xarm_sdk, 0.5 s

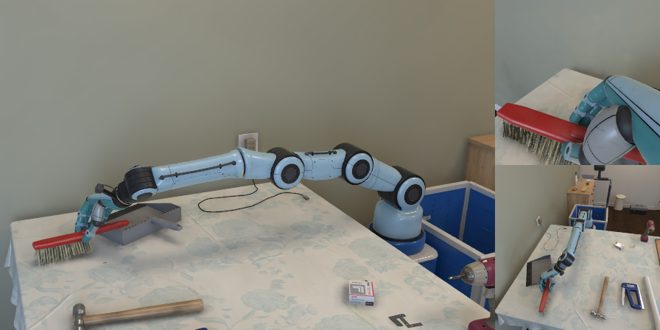R 1291 -129 60, 49 -3 -87, 16 -98 11, 30, tips 19 31 148, 25 79 149, 5 79 149, -15 74 145, -33 76 130. Camera 1496 1452 815, -39 -86 -33, -91 41 1
arm.set_servo_cartesian([1291.3, -128.8, 60.2, 172.5, -28.2, 12.6])
arm.set_gripper_position(225)
arm.move_thumb(19.2, 30.7, 148.0)
arm.move_index(25.2, 78.6, 149.3)
arm.move_middle(5.4, 78.9, 148.9)
arm.move_ring(-14.8, 74.3, 144.8)
arm.move_little(-33.0, 75.8, 130.0)

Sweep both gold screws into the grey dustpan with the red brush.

arm.set_servo_cartesian([1293.6, -220.0, 60.0, 167.9, -28.3, 13.9])
arm.set_gripper_position(112)
arm.move_thumb(20.3, 57.7, 139.0)
arm.move_index(23.9, 61.3, 143.2)
arm.move_middle(5.6, 71.0, 146.3)
arm.move_little(-32.9, 75.7, 130.0)
